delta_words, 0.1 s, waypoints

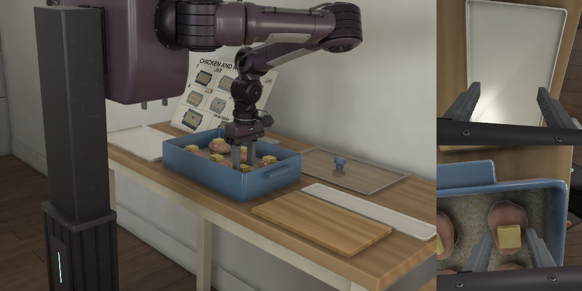R 81 482 1299, 0 100 0, -73 0 -68, 44. L -208 408 1668, 0 100 0, -73 0 -68, 76. Base. Camera 560, 1 31 95, 100 -2 0

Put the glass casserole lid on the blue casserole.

R right 2 up 15 tipaway 0 L right 0 tipaway 0 B500500500
